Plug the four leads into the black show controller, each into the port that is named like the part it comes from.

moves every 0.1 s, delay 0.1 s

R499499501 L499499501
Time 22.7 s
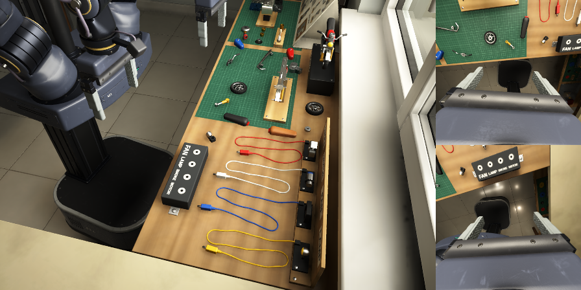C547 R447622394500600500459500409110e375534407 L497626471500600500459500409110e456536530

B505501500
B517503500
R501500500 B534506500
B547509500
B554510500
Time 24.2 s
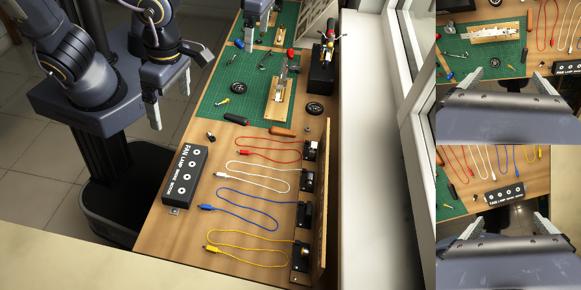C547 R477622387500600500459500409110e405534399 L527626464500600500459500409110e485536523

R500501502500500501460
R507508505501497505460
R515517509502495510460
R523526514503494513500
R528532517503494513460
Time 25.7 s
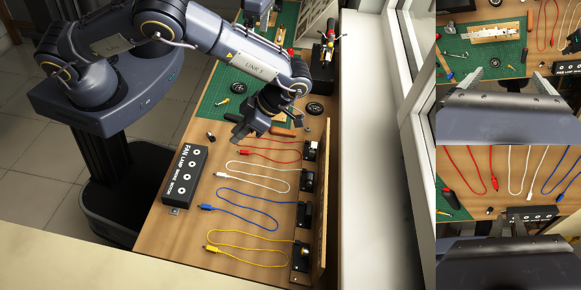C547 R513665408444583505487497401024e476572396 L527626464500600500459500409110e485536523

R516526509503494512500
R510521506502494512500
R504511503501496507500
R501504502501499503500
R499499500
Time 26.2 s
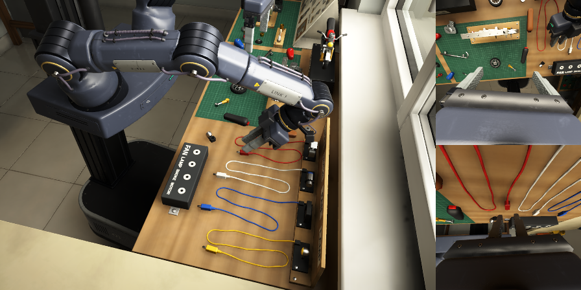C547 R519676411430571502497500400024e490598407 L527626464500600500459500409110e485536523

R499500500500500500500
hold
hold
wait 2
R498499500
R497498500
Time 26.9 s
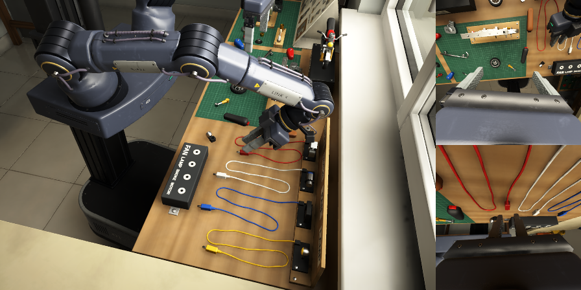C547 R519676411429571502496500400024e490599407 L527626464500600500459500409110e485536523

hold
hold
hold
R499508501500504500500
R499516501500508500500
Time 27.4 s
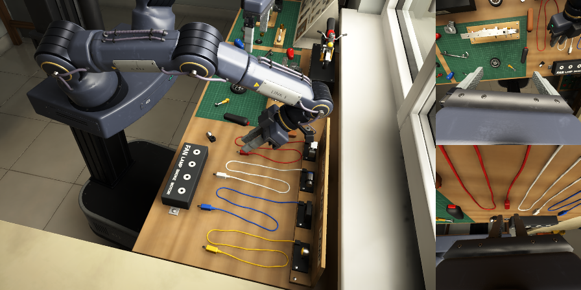C547 R519675411429571503496500400024e490598407 L527626464500600500459500409110e485536523

R498517500500507500500
R499511500
R499506500
hold
hold
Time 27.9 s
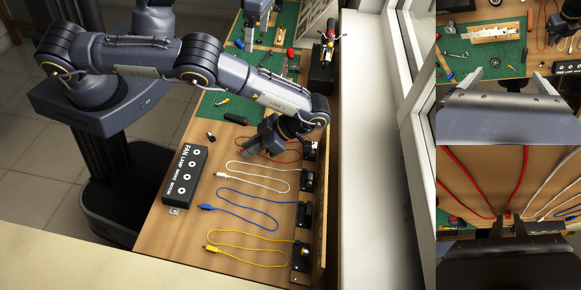C547 R519682412430571508488500401024e491604405 L527626464500600500459500409110e485536523

hold
R499499500500500500476
hold
hold
hold
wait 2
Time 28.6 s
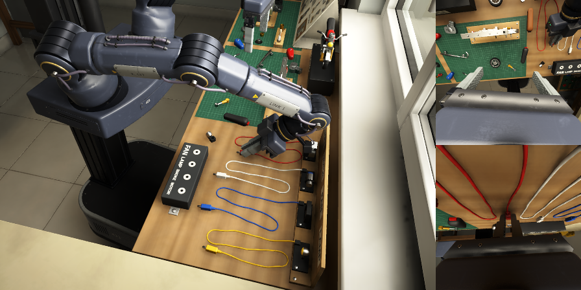C547 R519682411430571508488500401011e491604405 L527626464500600500459500409110e485536523

R498497500500499496500
R497492499501498488500
R494486496501497482500
R489483492501497480500
R485484490501497480500
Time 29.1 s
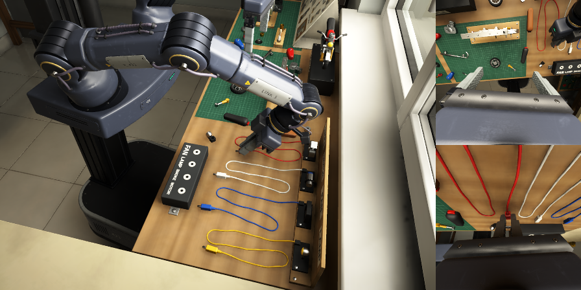C547 R517679410443582507492502400011e486590401 L527626464500600500459500409110e485536523

R481484487501497480500e462450474
R479486486501497480500
R478488485501497480500
R478490485501497481500
R478491485501497481500
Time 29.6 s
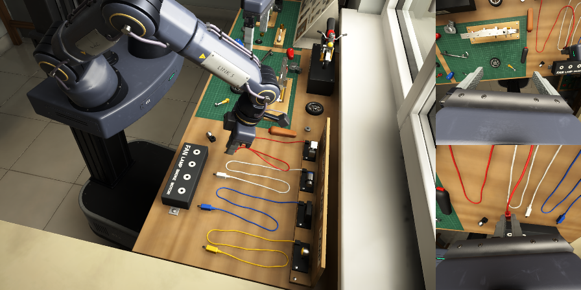C547 R508672403476597506499506400011e467565389 L527626464500600500459500409110e485536523

R478492486501497481500
R477492485501497480500
R478493484501497481500
R478494484501497481500
R477495485501497480500
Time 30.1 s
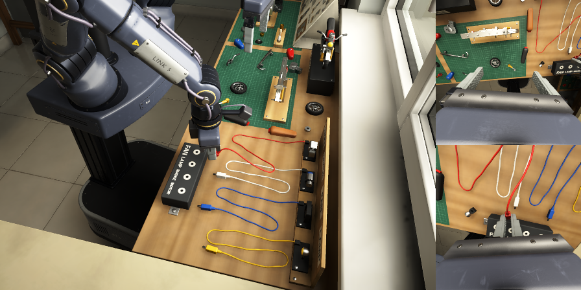C547 R498668396506600507506506400011e443551383 L527626464500600500459500409110e485536523

R477496485501497480500
R479497486501497481500
R481498487501498483500
R484499489501498484500
R485501489501498484500
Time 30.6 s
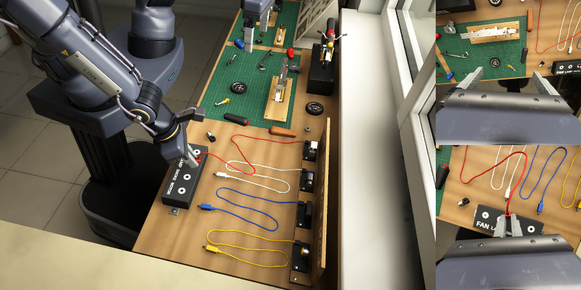C547 R486667388541591510513505401011e421547377 L527626464500600500459500409110e485536523

R486502491501497484500
R489503493501497483500
R492505494501498481500
R495504496500499484500
R497502498500500491500
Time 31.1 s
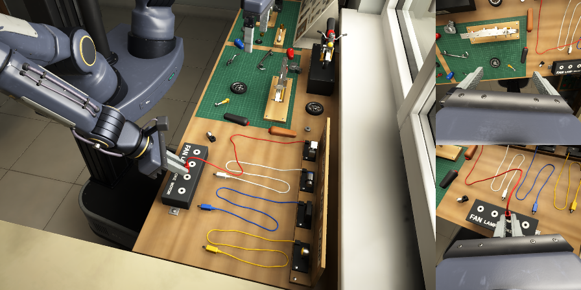C547 R480669384566574514519501402011e397562363 L527626464500600500459500409110e485536523

hold
hold
hold
hold
hold
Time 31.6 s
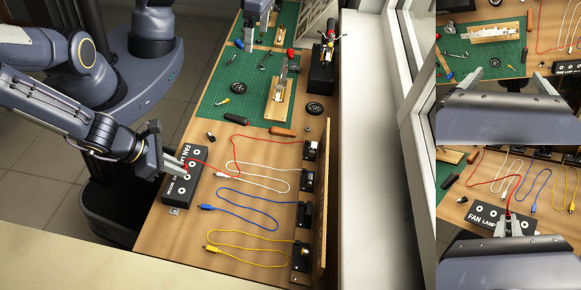C547 R480669383569571514519500402011e392567360 L527626464500600500459500409110e485536523

hold
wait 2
R500502502
R500506502499499500500
R500507502
R500506501
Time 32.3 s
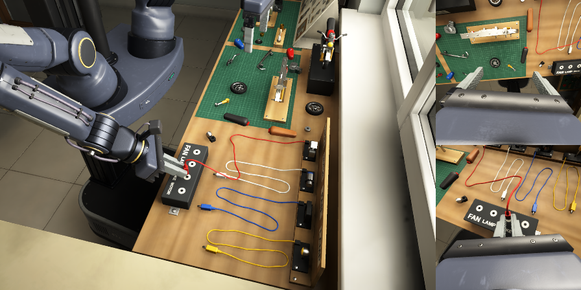C547 R480670383569571514520500402011e393568360 L527626464500600500459500409110e485536523

R499506501
R498506501
R499507501
R499509501
R499510501
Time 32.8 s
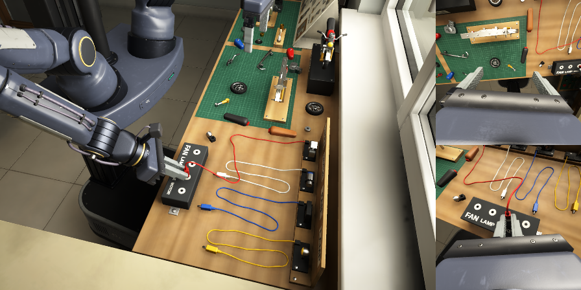C547 R481673384570570514520499402011e395570358 L527626464500600500459500409110e486536523

R499510501
hold
hold
R498503501
R498499501
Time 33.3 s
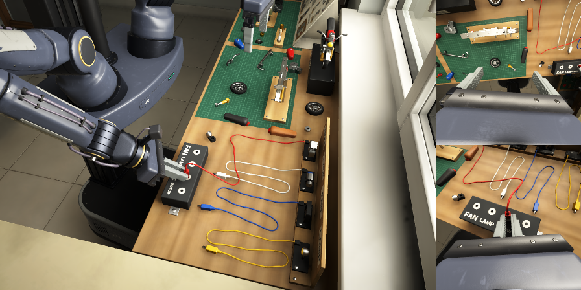C547 R481674384571569514520499402011e395571357 L527626464500600500459500409110e486536523

R498498501
hold
hold
hold
R499499501
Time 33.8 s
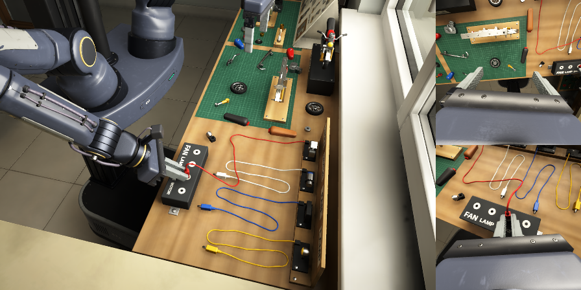C547 R481673384569571514520499402011e396569358 L527626464500600500459500409110e485536523

hold
hold
hold
R499499501
hold
hold
hold
R499499501500500500513
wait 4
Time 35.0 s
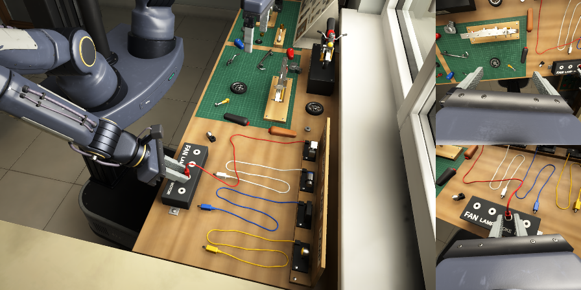C547 R480673384569571514520500402024e396569358 L527626464500600500459500409110e485536523

R499496500500501505500
R497490500500502512500
R496484500499503518500
R496480500499503520500
R496478498499504520500
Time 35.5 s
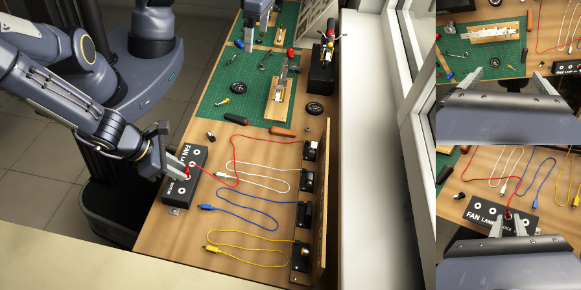C547 R480670383559580512518502402024e403558365 L527626464500600500459500409110e485536523

R495477497500504519500
R497475495500503520500
R499476493500503520500
R503481488499503520500
R507489485499503520500
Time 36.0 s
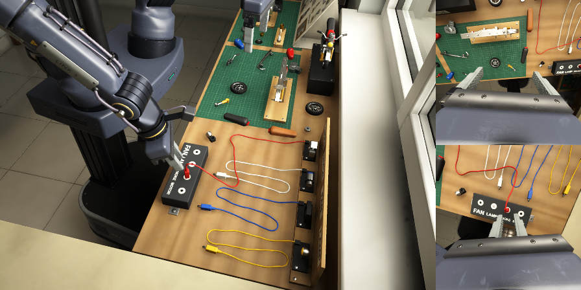C547 R478658381528596509510507401024e409544380 L527626464500600500459500409110e485536523

R511500484500504520500
R514508484499504520500
R513514486499503520500
R513517488499503520500
R512518490499503520500
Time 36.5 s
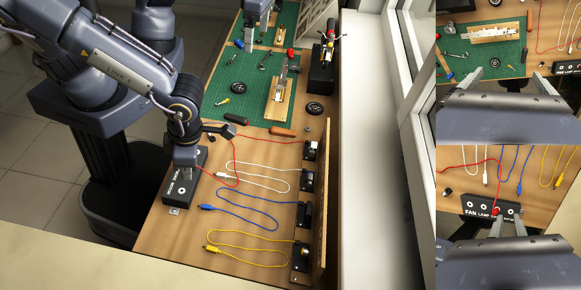C547 R484659373493599507501507400024e427552373 L527626464500600500459500409110e485536523

R511519491499503519500
R511519492499503519500e545538493
R510519493499504520500
R508518494499504520500
R506516495499503519500
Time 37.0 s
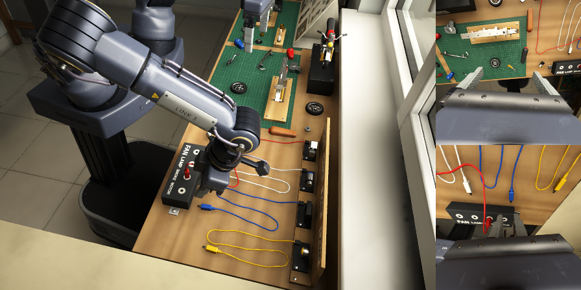C547 R491669368459591508492505400024e451571368 L527626464500600500459500409110e485536523

R504512497500503519500
R502510499500503520500
R501506500499502515500
R500503500499501507500
hold
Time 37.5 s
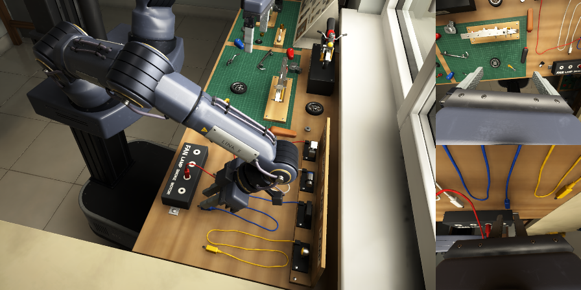C547 R493675366431572511486501401024e469590373 L527626464500600500459500409110e485536523

R499499500500500500500
hold
hold
R499501501
R500508501
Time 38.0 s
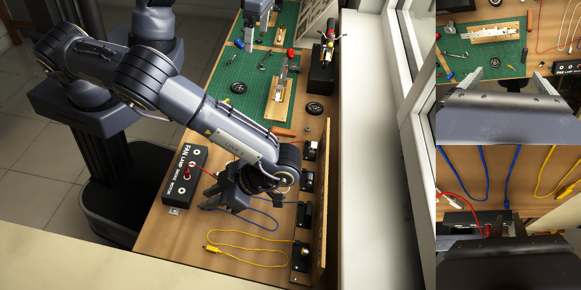C547 R493675366430571511485501401024e469591373 L527626464500600500459500409110e485536523

R501516501499500501500
R501516501
R500512501
R500506501500500499500
hold
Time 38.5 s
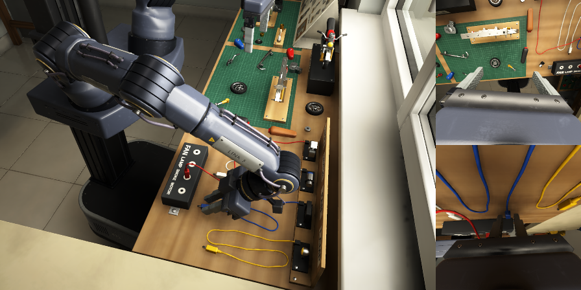C547 R494682366430570510485500401024e471596373 L527626464500600500459500409110e485536523

hold
hold
R499499500500500500476
hold
hold
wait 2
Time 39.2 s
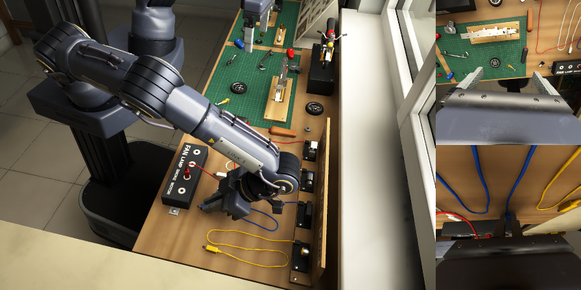C547 R494682366430571510485500401011e471596373 L527626464500600500459500409110e485536523

hold
R499496501500499496500
R499489501500498488500
R499481502500497482500
R499474502501497480500
R499471505501497480500e462456492
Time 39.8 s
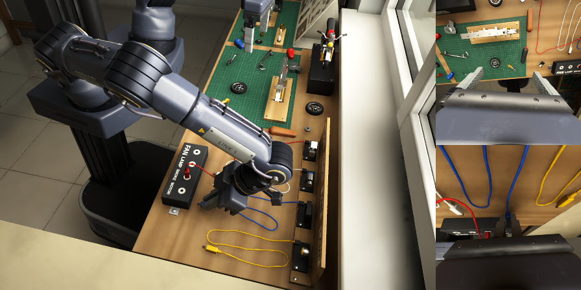C547 R494678366441580509488502401011e465586371 L527626464500600500459500409110e485536523

R498468506501497480500e459457495
R497467510501497480500e458458499
R497468514501497480500e457461503
R496472518500497481500
R495474523500496481500
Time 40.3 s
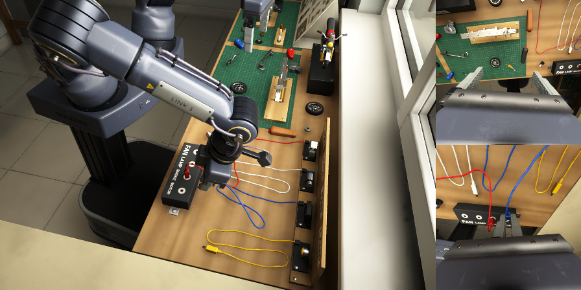C547 R493663370472596507496506400011e444563370 L527626464500600500459500409110e485536523

R494480527501496481500
R493487530501497480500
R493494532501497480500
R493500533501497480500
R493505533501496480500
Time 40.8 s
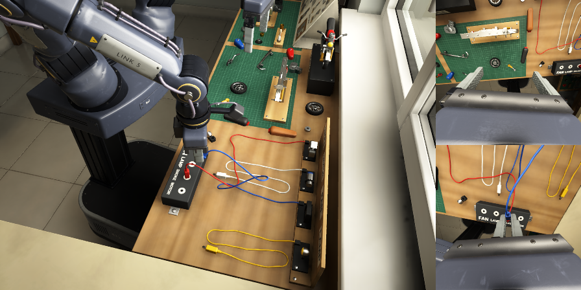C547 R490654384507600507504506400011e424548377 L527626464500600500459500409110e485536523

R493510531501496480500
R494511526501497483500
R496509518501498488500
R498507512500498491500
R498507510500499492500
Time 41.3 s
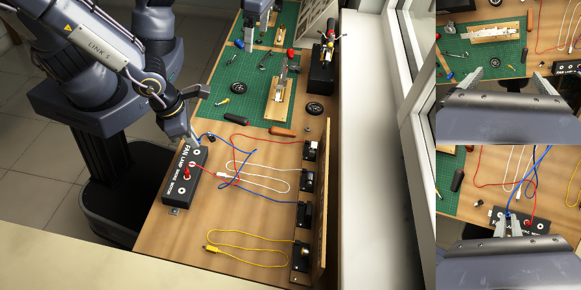C547 R487659398536593509512505401011e418544382 L527626464500600500459500409110e485536523

R498507510500499493500
R497507511501498493500
R498507509501498492500
R498507507501499491500
R499506504499499491500
